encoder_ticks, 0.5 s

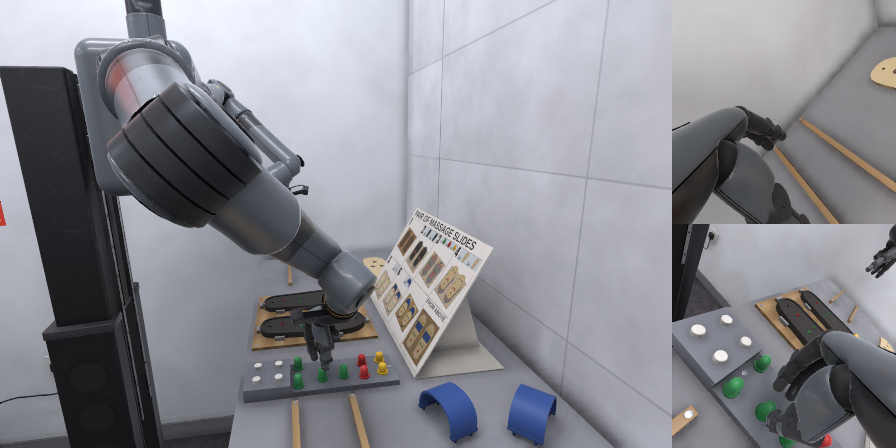R joints 18 74 -67 123 84 -36 -62, 310 -182 61, 1 1 -100, -12 99 1, 19, tips 16 29 123, 25 65 124, 6 65 125, -13 40 67. L joints 60 98 -97 127 -141 72 -49, 360 404 173, 0 0 -100, -40 -92 0, 96, tips 17 12 122, 29 -106 124, 6 -107 125, -13 -40 67. Torso joints 818. Base. Camera 174 -812 479, 26 94 -23, 96 -27 -3
2254,2889,1291,3444,3007,1643,1338,19,16,29,123,25,65,124,6,65,125,-13,40,67,2728,3160,943,3491,443,2864,1486,96,17,12,122,29,-106,124,6,-107,125,-13,-40,67,818,0,0,2048

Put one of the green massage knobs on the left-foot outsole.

2247,2848,1278,3390,3003,1651,1312,19,16,29,123,25,65,124,6,65,125,-13,41,66,2728,3160,943,3491,443,2864,1486,96,17,12,122,29,-106,124,6,-107,125,-13,-40,66,818,0,0,2048
